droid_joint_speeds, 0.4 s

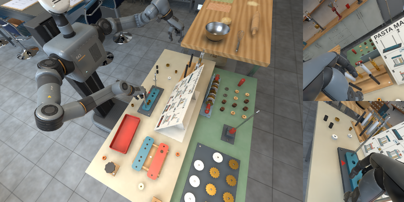R joints 79 63 -101 131 37 -36 58, 457 0 66, 2 2 -100, 60 80 2, 18, tips 17 22 124, 26 70 125, 6 44 75, -13 40 66. L joints 38 71 -7 119 60 -100 51, 561 338 327, 0 -1 -100, -97 -26 0, 19, tips 17 -21 123, 26 -71 125, 6 -44 75, -13 -40 67. Torso joints 615. Base. Camera 799 -430 857, -27 46 -85, 89 44 -5

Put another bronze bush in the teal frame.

[0.59, 0.31, -0.68, 0.12, 1.16, 0.75, -1.27, 0.80, 0.000, 0.000, 0.000, 0.000, 0.000, 0.000, 0.000, 0.000, 0.000, 0.000, 0.000, 0.000, 0.02, 0.00, 0.00, -0.01, 0.01, -0.01, -0.01, 0.80, 0.000, 0.000, 0.000, 0.000, 0.000, 0.000, 0.000, 0.000, 0.000, 0.000, 0.000, 0.000, -0.006, 0.000, 0.000, 0.000]
